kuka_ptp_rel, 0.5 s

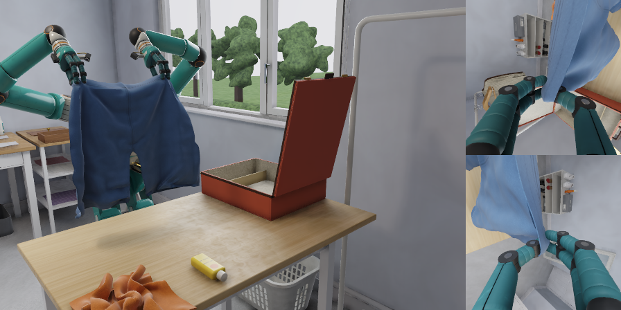R joints 89 90 -30 112 -94 93 -136, 464 -330 550, 76 0 -65, 65 1 76, 0, tips 0 -3 145, 12 10 146, -12 10 147. L joints 129 41 -66 97 -103 100 -97, 465 -16 554, 77 1 -64, -64 0 -77, 0, tips 0 10 145, 12 -2 145, -12 -2 146. Torso joints 487. Base. Camera 1740 -778 624, -74 63 -25, 65 76 -1

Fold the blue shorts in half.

; hold
